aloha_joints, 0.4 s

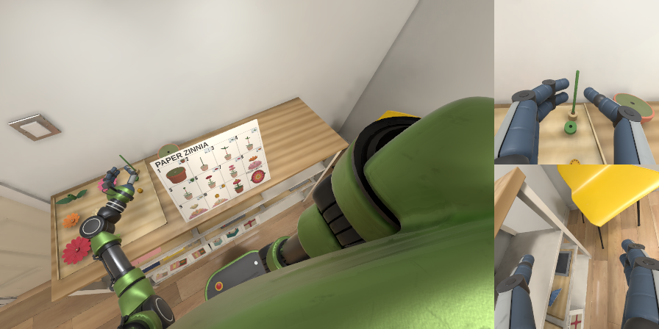R joints 97 -18 93 78 -70 33, 202 -598 800, 37 -68 -63, -92 -20 -33, 126, tips 0 -75 146, 12 74 147, -12 74 147. L joints 16 2 91 86 -64 7, 670 227 1002, 99 -14 -7, -14 -99 1, 22, tips 0 19 145, 12 -19 146, -12 -19 146. Torso joints 668. Base. Camera 92 -33 1660, 46 -26 -85, -48 -88 0
[0.276, 0.029, 1.592, 1.497, -1.117, 0.126, 0.17, 0.000, 0.019, 0.145, 0.012, -0.019, 0.146, -0.012, -0.019, 0.146, 1.686, -0.315, 1.630, 1.364, -1.215, 0.577, 1.00, 0.000, -0.075, 0.146, 0.012, 0.074, 0.147, -0.012, 0.074, 0.147, 0.668, 0.000, 0.000, 0.000]

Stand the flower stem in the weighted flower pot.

[0.258, 0.092, 1.457, 1.544, -1.099, 0.018, 0.22, 0.000, 0.023, 0.146, 0.012, -0.022, 0.147, -0.012, -0.022, 0.147, 1.688, -0.315, 1.629, 1.364, -1.217, 0.576, 1.00, 0.000, -0.075, 0.146, 0.012, 0.074, 0.147, -0.012, 0.074, 0.147, 0.668, 0.000, 0.000, 0.000]
